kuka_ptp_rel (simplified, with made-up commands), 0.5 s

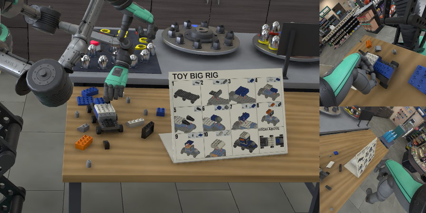R joints 79 39 -42 108 63 -101 35, 500 -131 416, 0 0 -100, 96 29 0, 36, tips 15 12 112, 15 82 114, 6 43 74, -10 40 66, -21 39 59. L joints 48 43 -54 75 101 -85 -90, 444 194 55, -8 -5 -100, 35 93 -8, 0, tips 18 -36 106, 19 -55 107, 7 -43 69, -10 -41 62, -21 -40 56. Torso joints 303. Base. Camera 344 -1588 969, 14 88 -46, 99 -12 8

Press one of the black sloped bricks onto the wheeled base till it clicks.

R: GRIP(36.7)
L: PTP_REL {A1 -0.27, A2 0.12, A3 -0.01, A4 0.45, A5 -0.06, A6 0.26, A7 0.19}
